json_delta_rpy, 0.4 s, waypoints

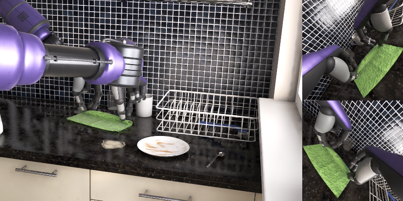R 823 365 53, 7 4 -100, 67 74 8, 18, tips 27 61 217, 41 105 219, 11 105 219, -17 71 110, -37 69 99. L 726 542 51, 6 4 -100, -98 -17 -7, 17, tips 26 -61 217, 42 -106 219, 11 -104 218, -17 -72 107, -38 -70 97. Camera -12 -1170 614, 52 81 -27, 85 -53 4

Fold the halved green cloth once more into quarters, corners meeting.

{"right": {"position": {"x": 6.3, "y": 4.1, "z": 35.7}, "rotation": {"roll": 1.8, "pitch": -2.8, "yaw": 0.1}, "grip": 0.13, "thumb": {"thumb_x": 0.0, "thumb_y": -3.0, "thumb_z": 0.0}, "index": {"index_x": 0.0, "index_y": 1.0, "index_z": 0.0}, "middle": {"middle_x": 0.0, "middle_y": 2.0, "middle_z": 0.0}, "ring": {"ring_x": 0.1, "ring_y": -0.8, "ring_z": 6.1}, "little": {"little_x": 0.5, "little_y": -1.0, "little_z": 3.9}}, "left": {"position": {"x": 6.6, "y": 3.3, "z": 34.6}, "rotation": {"roll": 1.3, "pitch": -2.9, "yaw": 0.0}, "grip": 0.13, "thumb": {"thumb_x": 0.0, "thumb_y": 3.7, "thumb_z": 0.2}, "index": {"index_x": 0.0, "index_y": 0.1, "index_z": 0.0}, "middle": {"middle_x": 0.0, "middle_y": -2.0, "middle_z": 0.5}, "ring": {"ring_x": 0.0, "ring_y": 0.1, "ring_z": 4.8}, "little": {"little_x": 0.1, "little_y": 0.5, "little_z": 4.3}}}
